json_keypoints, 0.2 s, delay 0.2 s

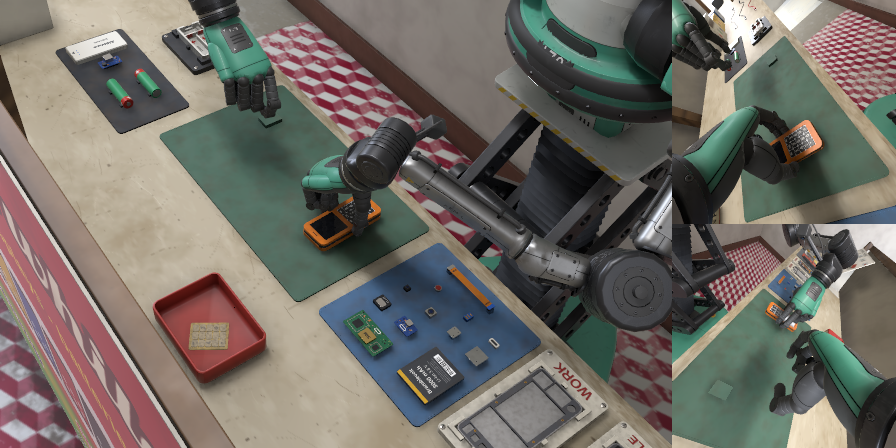R 449 -274 95, -1 0 -100, 0 100 0, 27, tips 16 17 107, 16 76 108, 7 43 74, -10 40 66, -21 39 59. L 426 -70 22, -1 10 -99, -6 99 10, 46, tips 15 -16 124, 24 -77 125, 7 -77 125, -10 -41 61, -22 -40 54. Base. Camera 927 532 886, -42 -51 -75, -81 59 5
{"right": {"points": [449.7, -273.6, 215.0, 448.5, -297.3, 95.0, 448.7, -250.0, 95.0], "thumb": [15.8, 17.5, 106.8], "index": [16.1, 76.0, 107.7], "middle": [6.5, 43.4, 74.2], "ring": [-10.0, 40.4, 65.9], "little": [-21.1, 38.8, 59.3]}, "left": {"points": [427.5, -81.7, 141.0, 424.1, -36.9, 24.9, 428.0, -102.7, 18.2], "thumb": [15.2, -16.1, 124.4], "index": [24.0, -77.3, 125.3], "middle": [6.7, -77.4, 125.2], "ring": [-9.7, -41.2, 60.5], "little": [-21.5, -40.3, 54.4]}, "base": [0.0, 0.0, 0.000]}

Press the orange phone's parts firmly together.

{"right": {"points": [449.5, -273.7, 214.7, 448.4, -297.6, 94.7, 448.5, -249.8, 94.7], "thumb": [15.8, 18.1, 106.8], "index": [16.1, 76.3, 107.7], "middle": [6.5, 43.4, 74.3], "little": [-21.5, 38.9, 58.7]}, "left": {"points": [427.8, -81.9, 138.5, 424.5, -38.3, 22.3, 428.2, -101.5, 16.0], "thumb": [14.2, -16.1, 124.4], "index": [23.9, -76.3, 125.3], "middle": [6.7, -76.4, 125.2], "ring": [-9.8, -41.3, 60.5], "little": [-21.2, -40.3, 54.3]}}
